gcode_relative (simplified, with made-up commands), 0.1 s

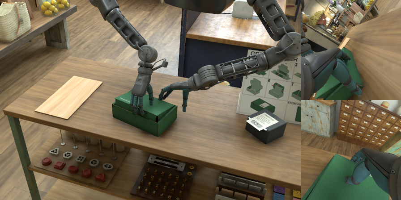R 512 42 946, -11 21 -97, 99 -4 -12, 56, tips 16 20 124, 21 90 126, 4 91 125, -13 93 122. L 383 101 908, 26 -18 -95, 6 98 -17, 96, tips 15 12 123, 21 -103 125, 4 -107 126, -12 -106 122. Base. Camera 1488 665 1776, -70 -44 -57, -53 85 1

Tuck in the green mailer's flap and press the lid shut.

T1 G91 G1 X0.0 Y0.0 Z0.0 A0.0 B0.0 C0.0 S82.6
T1 M100 (index) 0.6 0.0 -1.1
